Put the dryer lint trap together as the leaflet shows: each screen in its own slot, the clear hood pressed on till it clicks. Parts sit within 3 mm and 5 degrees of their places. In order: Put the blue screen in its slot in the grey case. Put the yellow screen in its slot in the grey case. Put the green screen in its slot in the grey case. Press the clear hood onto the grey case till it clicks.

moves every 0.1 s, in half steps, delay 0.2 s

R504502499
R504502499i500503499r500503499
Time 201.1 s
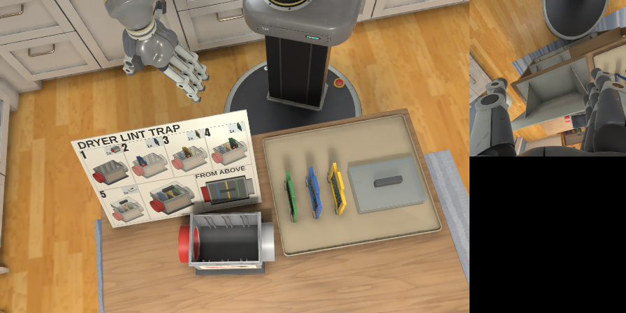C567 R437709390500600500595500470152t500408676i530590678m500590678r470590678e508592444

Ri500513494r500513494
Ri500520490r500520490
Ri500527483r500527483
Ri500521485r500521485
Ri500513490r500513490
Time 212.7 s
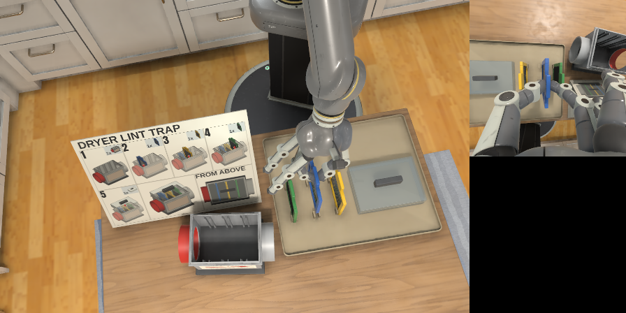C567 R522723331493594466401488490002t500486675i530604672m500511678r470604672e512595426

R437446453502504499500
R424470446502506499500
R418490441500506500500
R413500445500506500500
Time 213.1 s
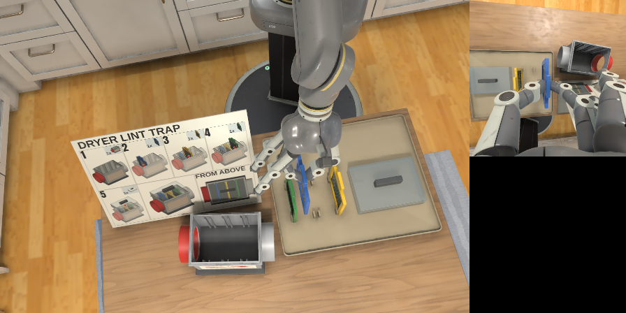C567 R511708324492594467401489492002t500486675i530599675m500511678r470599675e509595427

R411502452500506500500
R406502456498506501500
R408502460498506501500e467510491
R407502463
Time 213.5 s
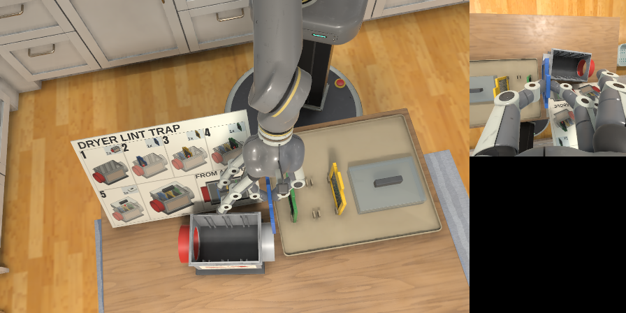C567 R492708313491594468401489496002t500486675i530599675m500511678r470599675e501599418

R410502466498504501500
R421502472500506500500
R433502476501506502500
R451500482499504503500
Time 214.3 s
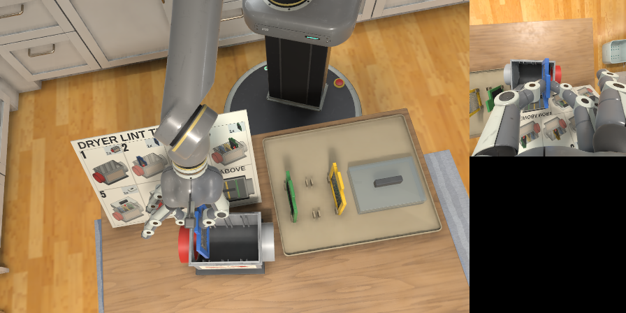C567 R458708302490594469401490502002t500486675i530599675m500511678r470599675e491605411

hold
hold
R497508497500500500500
hold
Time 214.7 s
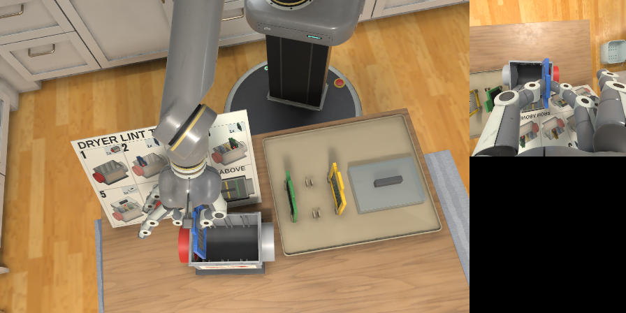C567 R458707302489594469401489503002t500486675i530599675m500511678r470599675e490605410

hold
hold
hold
R507500497
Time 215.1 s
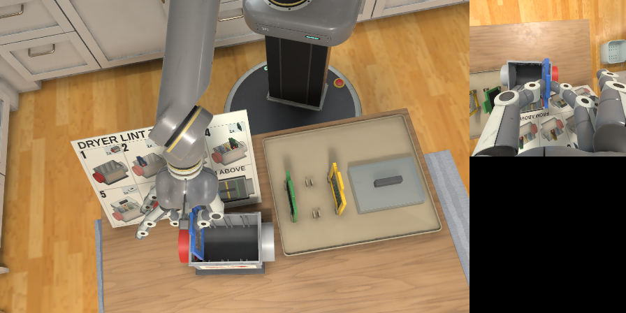C567 R457708301489594469401489503002t500486675i530599675m500511678r470599675e490605411

R507502497
R508502499
R508502499
hold
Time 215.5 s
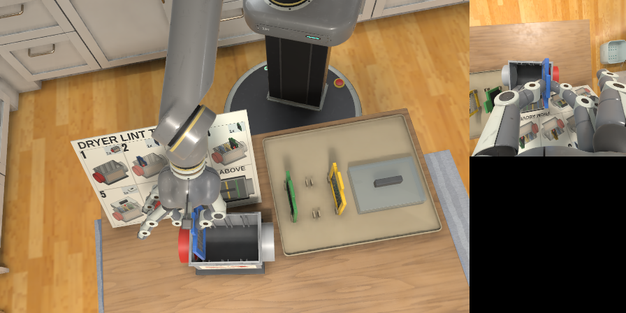C567 R458707301489594468401489503002t500486675i530599675m500511678r470599675e491605411

hold
hold
hold
hold
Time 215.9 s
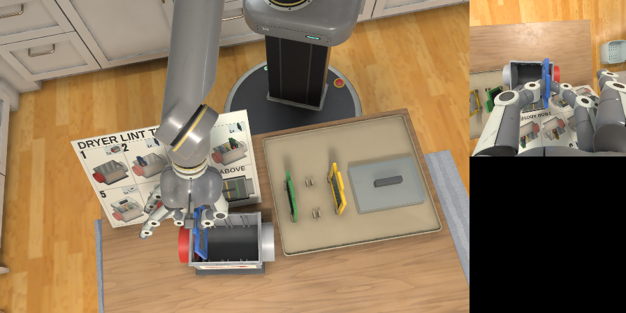C567 R459707301489594468401489502002t500486675i530599675m500511678r470599675e491605411

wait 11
R499516498
R499530498
R499534498
R500532500501500502500
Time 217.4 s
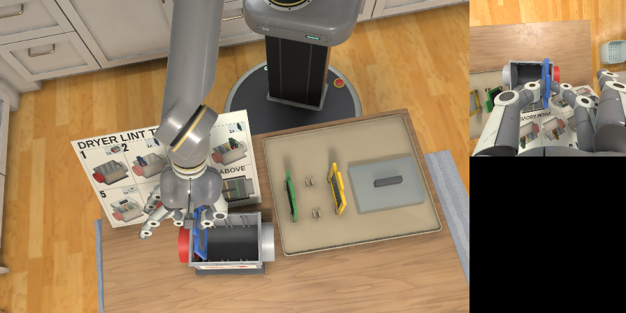C567 R458709302489594469401489503002t500486675i530599675m500511678r470599675e491605410

R500526500
R500518500
hold
R502504499
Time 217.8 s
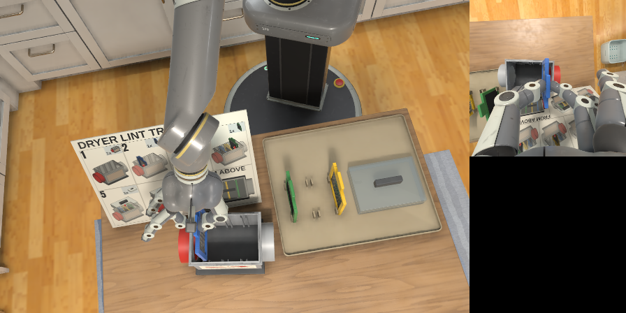C567 R458715302488594469401488502002t500486675i530599675m500511678r470599675e490607408

hold
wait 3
R501502497
R497504499
hold
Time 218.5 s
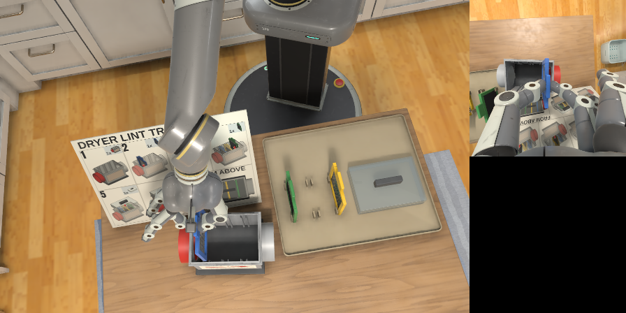C567 R458715302488594469401488502002t500486675i530599675m500511678r470599675e490607408

R500504500
hold
hold
R506506498500502500500
R507510497501502502500
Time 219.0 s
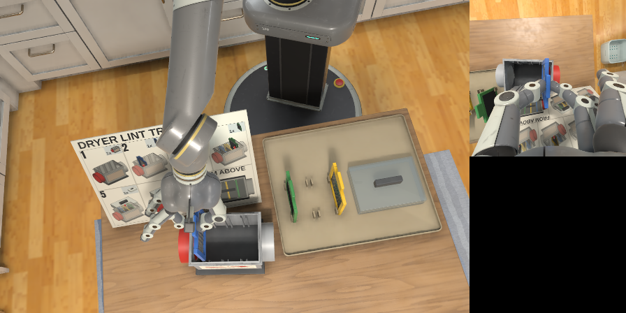C567 R457716302488594469401488502002t500486675i530599675m500511678r470599675e490607408

R507514497
R506518498
R504520499
R502524499
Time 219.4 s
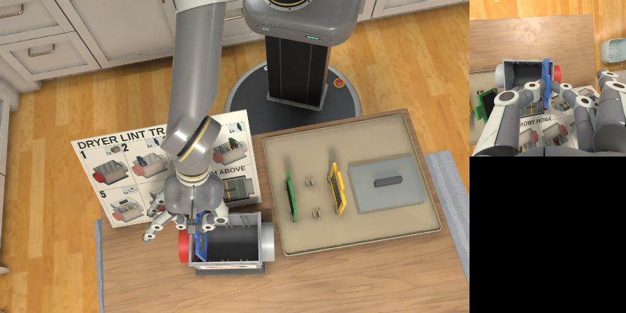C567 R458718302487594469401487503002t500486675i530599675m500511678r470599675e490607407

R504534499
R504548499
R501562497
R501572497e463526482
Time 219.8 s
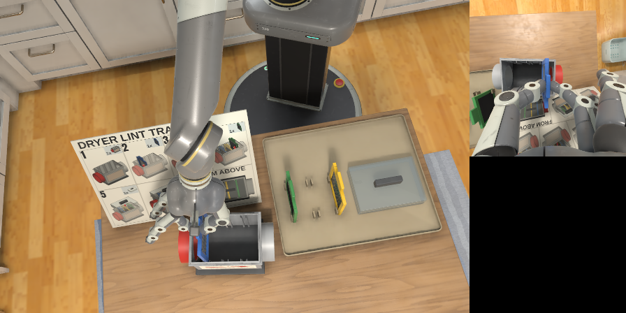C567 R458725302487594469401487503002t500486675i530599675m500511678r470599675e489609404

R501570497
R502562499
R504548500
R502534499
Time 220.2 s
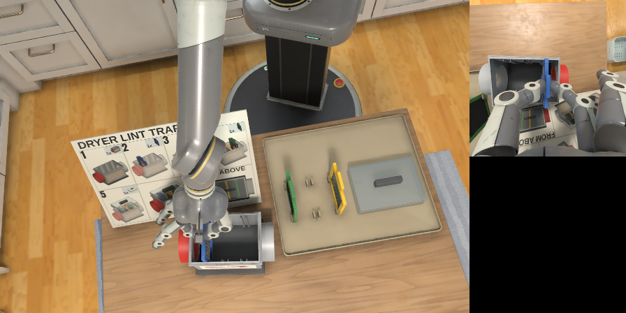C567 R458739302487594469401488503002t500486675i530599675m500511678r470599675e486614398

R502526499
R502518499
R502512499
hold
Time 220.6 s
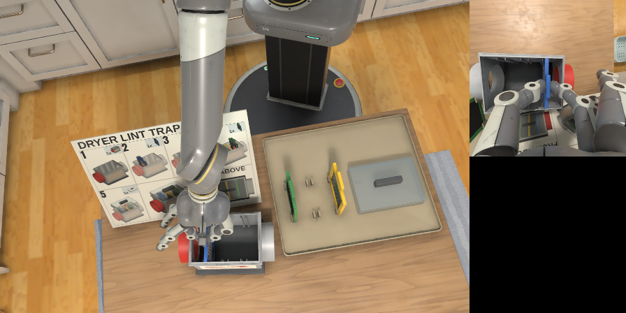C567 R458745302487594469401488503002t500486675i530599675m500511678r470599675e486616396

hold
R502502499t500510496m500484493r500499500
R502496499t500503499m500494498
R502480499t500499500m500501500r500501500
R506464500t500498500m500502500r500501500
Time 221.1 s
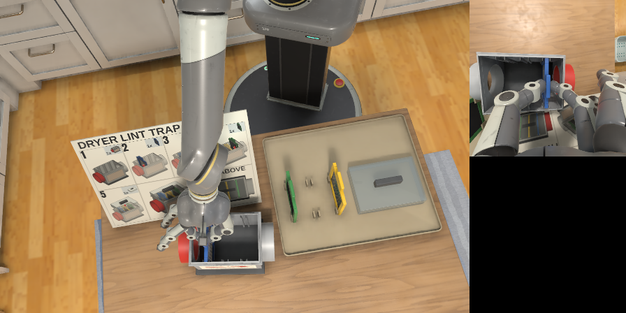C567 R458745302487594469401487503003t500485676i530599675m500512678r470598675e486616396

R521452505t500497500m500503500
R542452514500498500500
R569470525500496500500t500499500m500500499
R593492535502494499500m500496498
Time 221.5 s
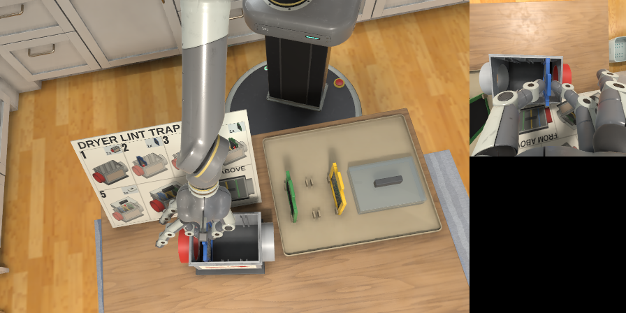C567 R461735303487594468401487503013t500482676i530599675m500519680r470600675e489611401

R598504538502494499500i500511493m500499499r500511493
R598506538502494499500t500499500i500518488m500501500r500518488
R598506538502494499500i500519487r500518487
R598506538501492497500i500514490r500514490
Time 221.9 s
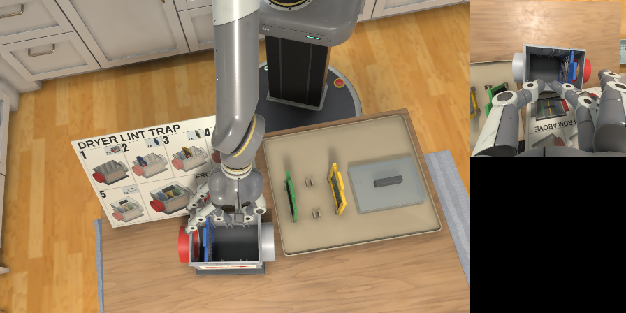C567 R482733312489594468401488498010t500482676i530609669m500516678r470609669e500604407

R598506538501494497500i500508493r500509493
R595506537500494500500i500504496e521482533
R594510535i500502498r500502498
R593510535502496499500i500505496
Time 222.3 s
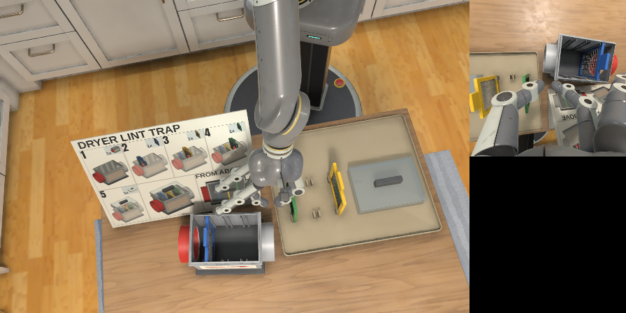C567 R503733321491594467401488494012t500481676i530620661m500517678r470624658e508600413

R591510536501496497500
R586510534501496497500
R575510529
R560512524501498497500
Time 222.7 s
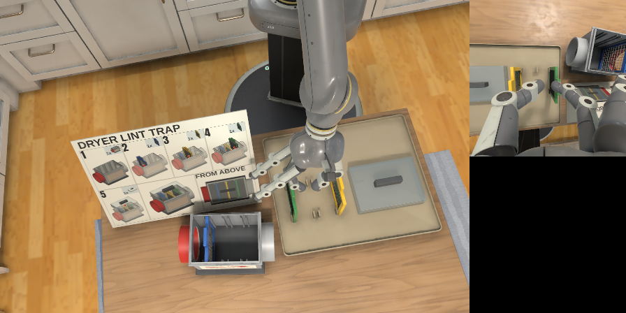C567 R525734330491594466401488491012t500481676i530624657m500517678r470624657e516598416

R550508519501496497500
R547506516
R537504512
R524504506
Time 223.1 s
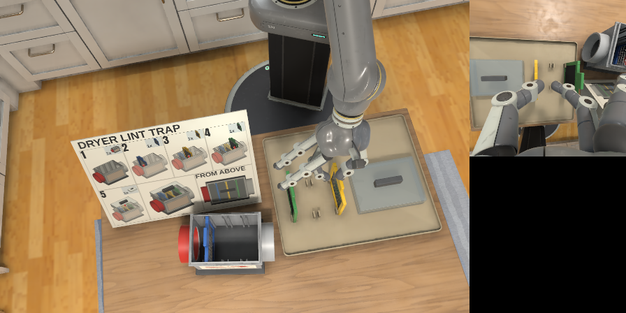C567 R537735335493594467401489489012t500481676i530625657m500517678r470624657e520598418

R509504501
hold
hold
hold
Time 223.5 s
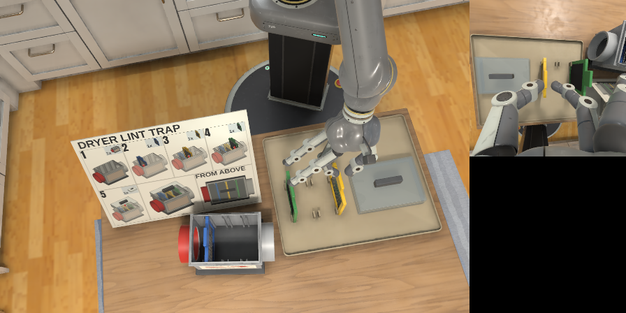C567 R540736337493594467401489489012t500481676i530625657m500517678r470624657e521598418

hold
hold
hold
R499502496
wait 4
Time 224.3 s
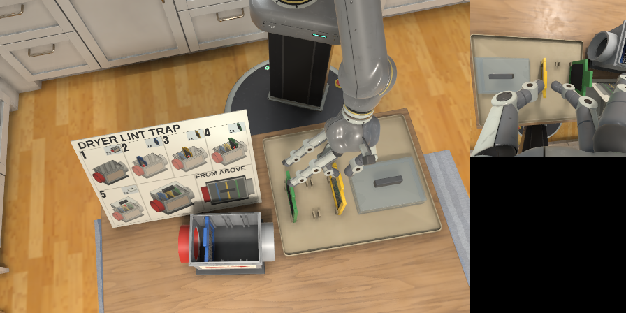C567 R540736337493594467401489489012t500481676i530625657m500517678r470624657e521598418

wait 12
R499522492t500497500m500502500
R500540489
R502546489t500498500m500502500
R502540493
R501532497
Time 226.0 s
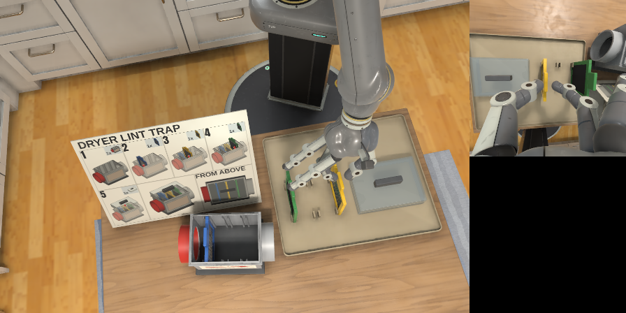C567 R540742335493594467401489489016t500479676i530625657m500518678r470624657e523600412

R499524498
hold
hold
hold
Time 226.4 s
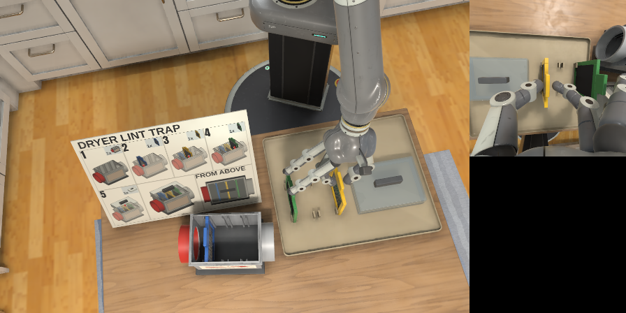C567 R540747335493594467401489489016t500479676i530625657m500519678r470624657e525602409

hold
R500504496t500505500m500496500
Rm500495500
Rt500505500
